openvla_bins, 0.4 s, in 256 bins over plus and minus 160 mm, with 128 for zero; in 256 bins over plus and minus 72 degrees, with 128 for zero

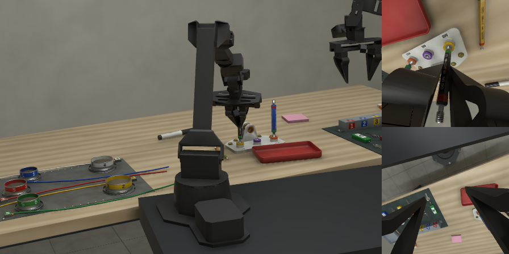R 457 -136 1746, 6 96 26, -96 13 -25, 66. L 150 -13 1960, 18 74 65, -94 -6 33, 10. Camera 638, -4 -96 -28

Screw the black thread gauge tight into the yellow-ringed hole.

128 128 128 128 128 128 255 128 128 128 130 189 146 24
